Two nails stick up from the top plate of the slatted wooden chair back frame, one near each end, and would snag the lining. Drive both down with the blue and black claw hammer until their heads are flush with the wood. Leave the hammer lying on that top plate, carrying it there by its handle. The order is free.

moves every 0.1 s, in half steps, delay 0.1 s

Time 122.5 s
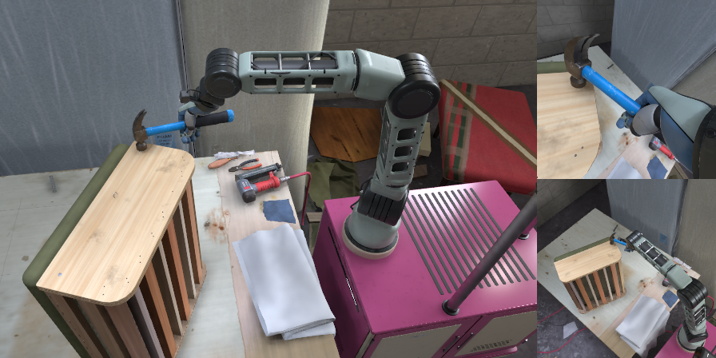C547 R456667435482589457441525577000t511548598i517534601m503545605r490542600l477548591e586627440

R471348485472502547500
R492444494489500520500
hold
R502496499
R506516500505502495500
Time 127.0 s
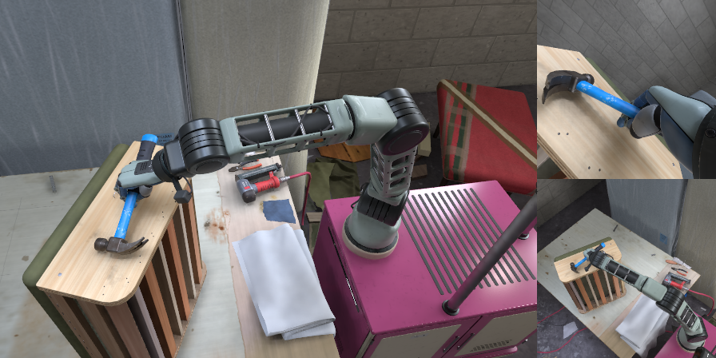C547 R440664379477597502403477501000t511548597i517536600m502547604r490545600l477551591e573635417

Rt501476507i502515506r499507502
Rt501470508i502517507m500506502r499506502
Rt502466508i503516507m500506502r499504501l500501500
Rt504475503m501502501
Rt504484500i499505500m501504500r500504500l500504500
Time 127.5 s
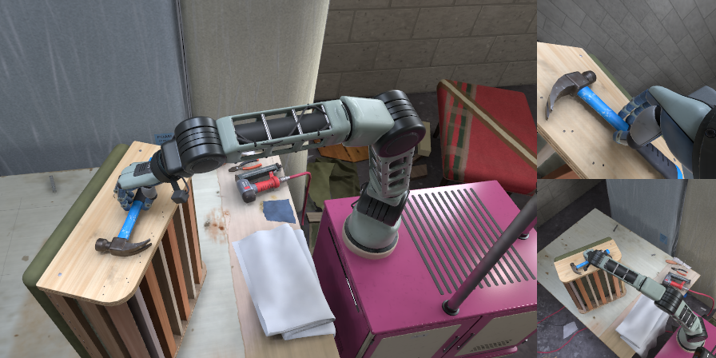C547 R440664379480598502402480502026t513514605i520553607m502553605r489553602l477555592e573635417

Rt500497499i499510499m501510500r500510500l500510500
Rt498505499
Rt498508500r500507500
Ri499502499
hold
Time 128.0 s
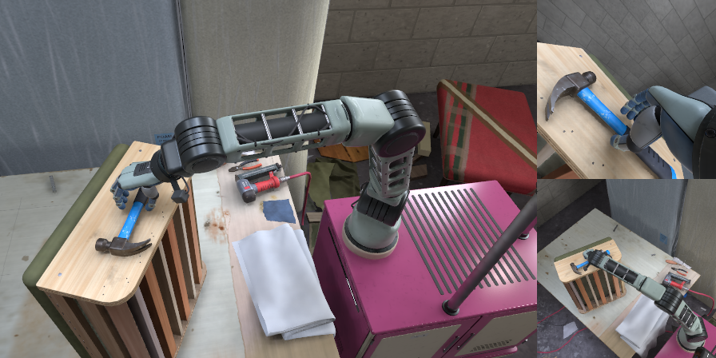C547 R440664379480598502402480502036t512514604i519563606m503563605r489564602l477565592e573635417

hold
hold
R506500527497506490500t500499500i500502500m500502500r500501500l500502500
R509502554495512481500
R510502564493514477500m500501500
R508502558494512479500
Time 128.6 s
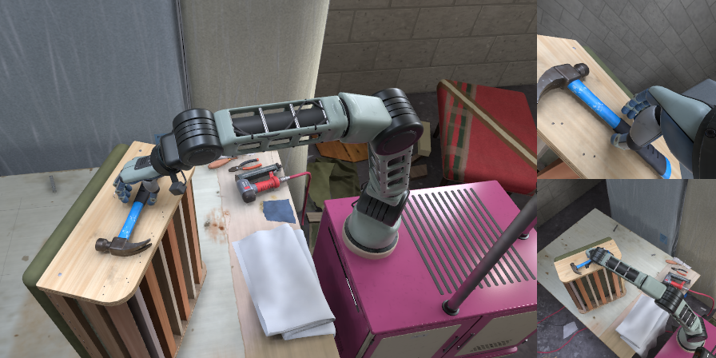C547 R441665385487599501401487507037t512514604i518564605m503564605r489564602l477566592e571635419

R506498536496508487500
R504496513
hold
R502498501
hold
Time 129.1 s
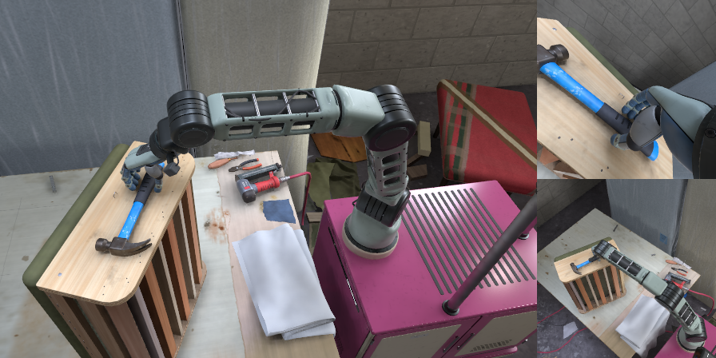C547 R442665393498600499401498513038t512514604i518564605m503565605r489565602l477567592e569635421

R502502499
R502506499
R502506501
R502506501
R502506501
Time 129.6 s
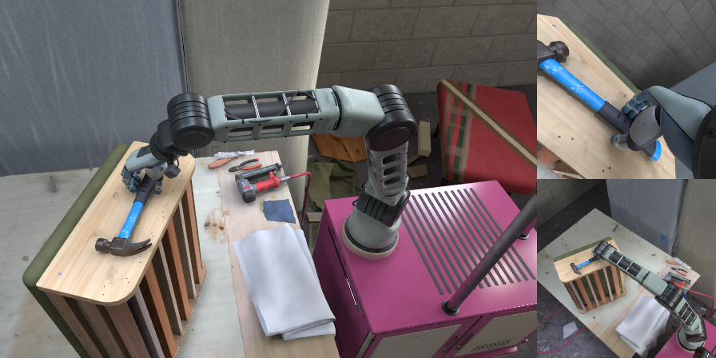C547 R442667393497600499401498513038t512514604i518564605m503565605r489565602l477567592e569635421

R502498501
hold
R502498499
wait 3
R502500501t500503500i500497500m500497500r500497500l500497500
R502502501t501506500i500498500m500498500r500495500l500494500
R502504499t502519497i499491499m500495499r500495500
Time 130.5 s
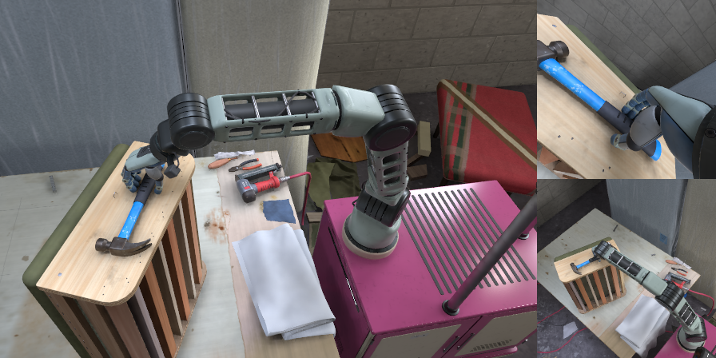C547 R442667393498600499401498513036t512514604i518563605m503563605r489563602l477565592e569635421

Rt503533489i499485496m500492497r500496500l500496500
Rt505540482i499480494m500488496r500496500l500497500
Rt504532484i500482494r501493498l500497500
R502498501i500481494m501489498r501492498
R502494501t502517492i500485495m501492499r500495499
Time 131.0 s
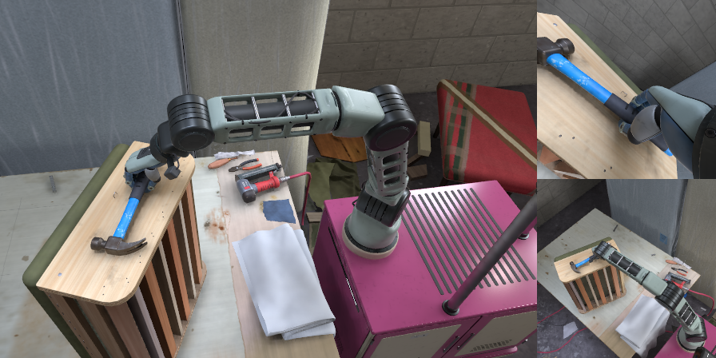C547 R442668393498600499401498513000t515543596i517549602m503552602r490556601l477560592e569635421

R502490501t501510497i499484494m500494500r500498500l501497500
R502488501t501511496i499483493m500495499r500498500
R502488501t501514494i499483493m500496499l500497500
R502488501t502516492i500482492m500496499r500498500
Ri502481491l500498500
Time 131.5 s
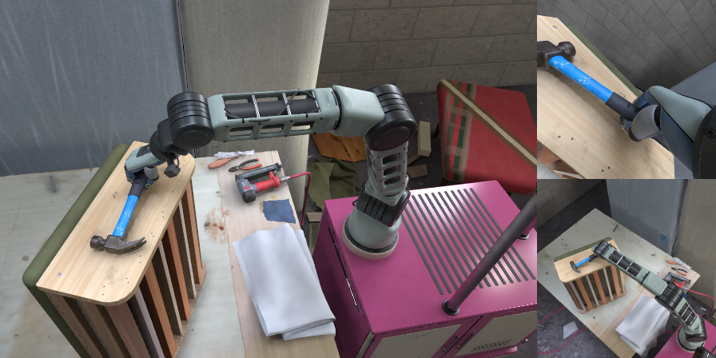C547 R442666393498600499401498513000t513542599i515548603m504545602r490551601l477557592e569635421

Rt503517491i501480491m500496499r500498500l500497500
Rm500496498
Rr500498500
Rt503518490i500480489m501496498l500498500
Rr500498500
R502494501501500502500t503515493i500484493m501497499
R502488499507498510500t501507498i500489496m500499500
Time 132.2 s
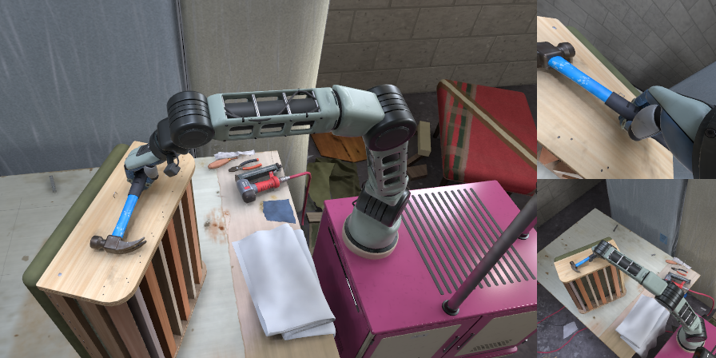C547 R442666393498600499401498513000t513542599i517546603m504543602r490548601l477555592e569635421

R501484498514496521500t500503500i499491497m500501501r500500501
R499482498516494527500t499500501i499493498m499502501r500501501l499499500
R499482498516492529500i499492497
R500482500518492528500t500500501i500491497
R500484500516492527500t500499501i499493498l500499500
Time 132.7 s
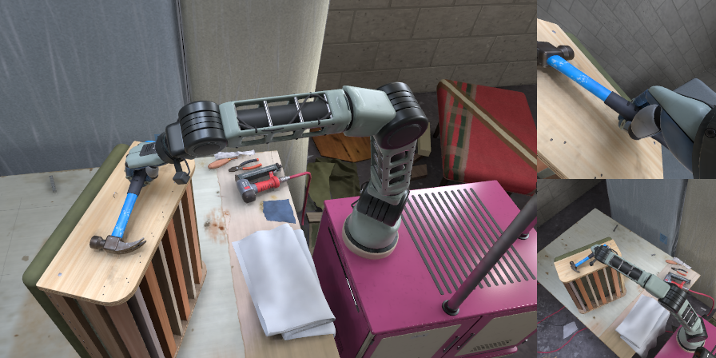C547 R441662393476596512403475506000t513539601i518546604m503544603r490548601l477554592e577633421

R498486499516492527500i500494498m500500501
R498484499516490529500
R499484498515490529500i500496498
R499486498512490528500l500499500
R499488498512488528500
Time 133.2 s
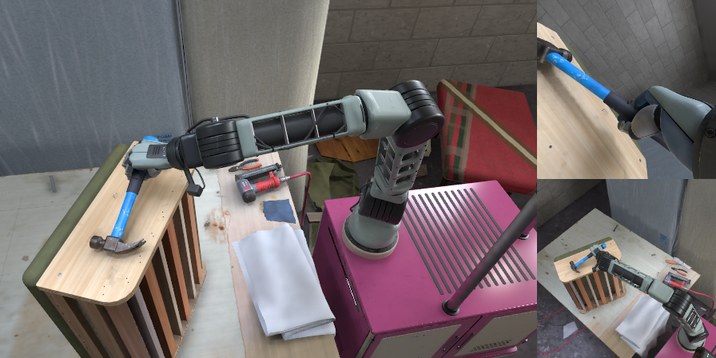C547 R439658392451584522413451492000t512537603i518545604m503545604r490548602l477553592e585632420

R498488499512488528500t501502500
R498490499512488528500
R498492499512486528500
R499492498510486526500
R501490498507488525500e512600330
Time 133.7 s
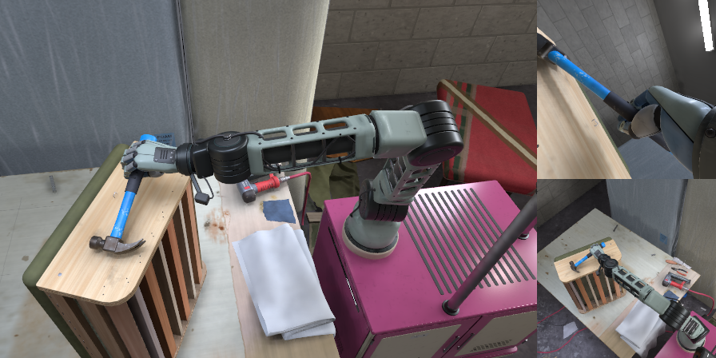C547 R437656392430568523428434477000t512536603i518545604m503545604r490548602l477552592e592636405

R503488497505492519500t502503499e500580384
Ri499496499
hold
hold
Rt501503499m500499500
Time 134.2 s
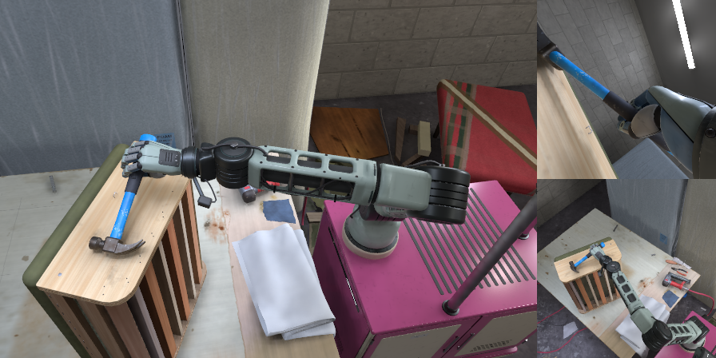C547 R436655391421558520439427471000t513536603i517545604m503545604r490548602l477552592e593651381

Rt502512495i500491497m500497499r500499500l500499500
Rt504525487i499485493m501493497r500498499l500498500
R502496501t505531480i499481489m501492495r500496499
R502488501498500499500t505528482i498480489l500498500
R502482501493502498500t505523485i496480488m500493496l500498500
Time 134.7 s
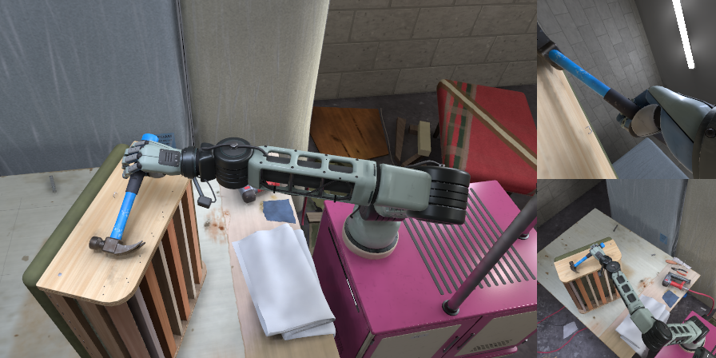C547 R436655391421558520439427471000t512543601i519543604m504542603r490546601l477551592e593651381

R503478503491504496500t506522486r500498500
R503476503491504496500t506525482i498483491l500498499
R504474507488504495500i498485492
R504472507486506494500t507526482r500498499
R505468509483508492500t507525482l500499500
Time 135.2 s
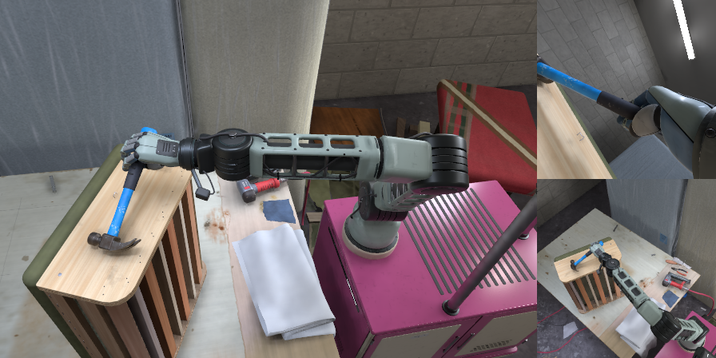C547 R436649392424563518435427480000t511544600i518541603m502541603r490543601l477549591e594642394

R507468510479508491500
R509464516472510489500
R511462516469512486500
R512464521467514486500
R514468521467514486500
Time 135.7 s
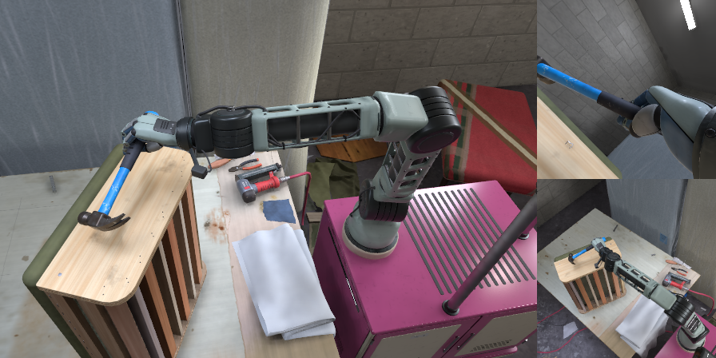C547 R438641395433573511427432502000t511544600i518541603m502541603r490542600l477549591e591632416

R514472521468512488500
R515476525470512488500
R518478526469512486500
R518480528469512486500
R517482531470512488500
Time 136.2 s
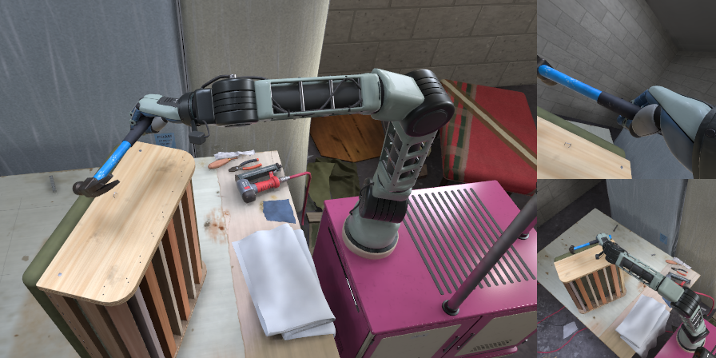C547 R443635402445583495420449531000t511544600i518541603m502541603r490542600l477548591e589629429

R518484532470514488500
R520486534468514488500
R522488533468512488500
R522488535470512488500
R521490538470514488500
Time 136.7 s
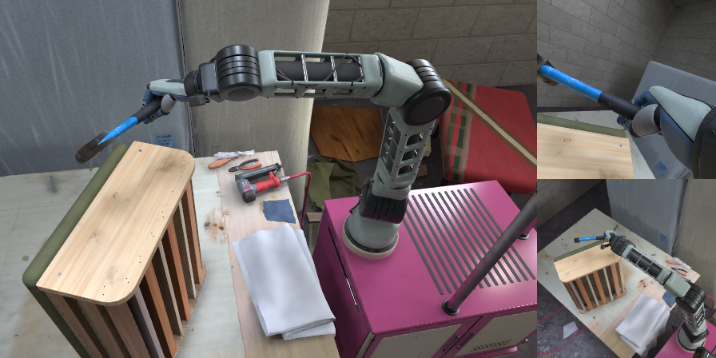C547 R447633410453586480420468551000t511544600i518541603m502541603r490542600l477548591e589627435

R521494538470514488500
R524496541470512488500
R525496543470512488500
R527498542470514488500i498484491
R527500542470514488500t507525483
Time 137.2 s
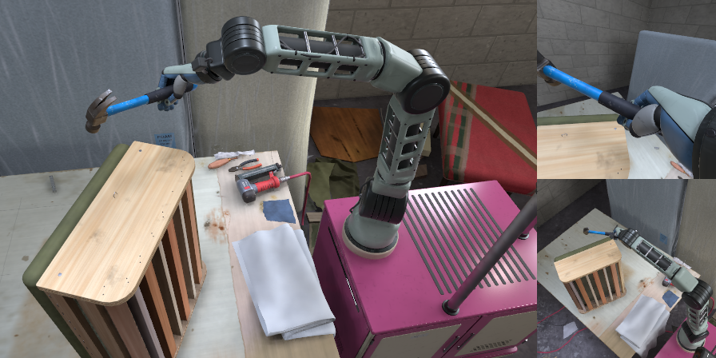C547 R453633420460583462426494567000t511544600i518541603m502541603r490542600l477548591e591626444

R527502544470512488500
R528502546470512488500
R528504546470512488500
R528506546471512487500
R527506544474512489500
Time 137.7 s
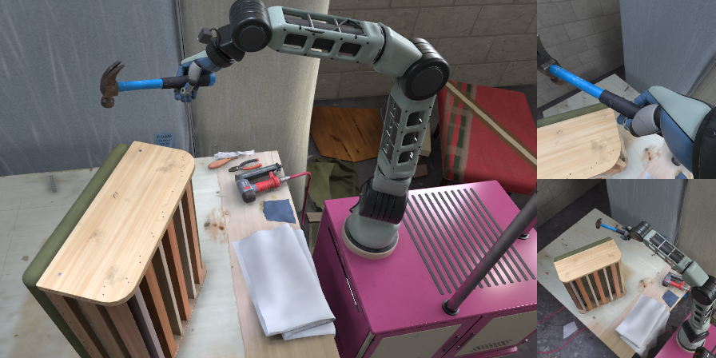C547 R460635433465574443437526573000t511545600i518542604m502541603r490542600l477548591e594625458

R518502528482508495500
Rt506523484
Ri498482490
R501494498501500504500
hold
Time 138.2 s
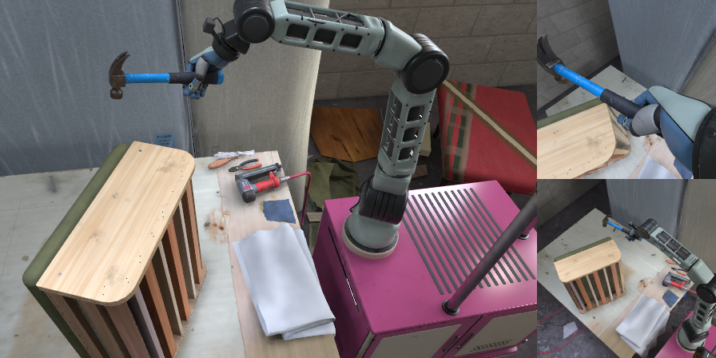C547 R463636437465571439441534573000t511546600i518542604m502541603r490542600l477548591e596625462

hold
R521610507522500467500
R539722512540498430500
R531670506530498446500
R511542503511500487500
